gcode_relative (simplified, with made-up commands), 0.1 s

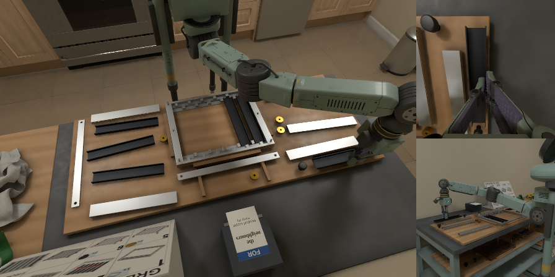R 802 338 933, 0 1 -100, 100 0 0, 1. Base. Camera 1026 -164 1556, -54 12 -84, 24 97 -1

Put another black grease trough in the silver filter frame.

G91 G1 X-8.1 Y-12.8 Z11.2 A0.0 B-0.2 C-3.2 S0.0
